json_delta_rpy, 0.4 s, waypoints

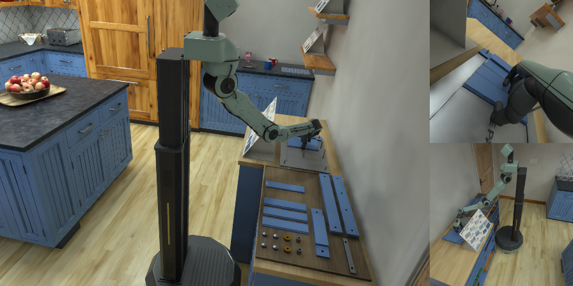R 595 526 26, 1 16 -99, 9 98 16, 29, tips 22 23 129, 22 90 131, 8 52 89, -13 48 79. Base. Camera 179 -1194 912, -8 87 -48, 99 12 6

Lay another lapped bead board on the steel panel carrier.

{"arm": {"position": {"x": -0.1, "y": 0.4, "z": 101.6}, "grip": 0.26, "thumb": {"thumb_x": 0.0, "thumb_y": 0.3, "thumb_z": -0.3}, "index": {"index_x": 0.0, "index_y": -0.1, "index_z": -0.1}, "middle": {"middle_x": 0.0, "middle_y": -0.1, "middle_z": 0.3}}}
